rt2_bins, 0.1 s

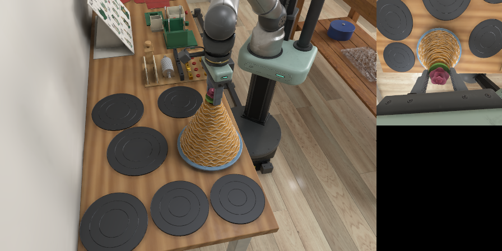R 660 17 1059, 0 -1 -100, -70 -72 0, 46. Camera 1236 255 1621, -58 -33 -75, -49 87 0

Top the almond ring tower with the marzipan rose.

0 128 128 124 128 128 128 161
